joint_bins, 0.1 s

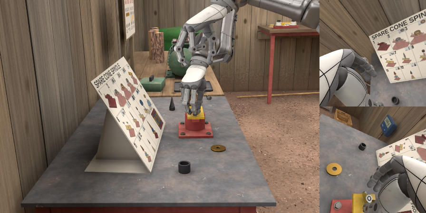R joints 105 48 -118 114 64 -17 46, 617 -20 103, 0 0 -100, 49 87 0, 33, tips 14 25 134, 25 74 135, 7 74 135, -11 44 66. L joints 113 66 -92 102 -98 80 -100, 621 190 307, 0 -1 -100, -94 -35 1, 54, tips 13 -16 134, 25 -86 136, 7 -86 135, -11 -44 72. Torso joints 609. Base. Camera 670 1179 474, 5 -96 -29, -100 -5 -3

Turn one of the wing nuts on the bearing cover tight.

128 128 128 128 128 128 128 88 128 129 128 128 128 128 128 128 128 128 128 128 128 128 128 128 128 128 128 132 128 128 128 128 128 128 128 128 128 128 128 128 128 128 128 128
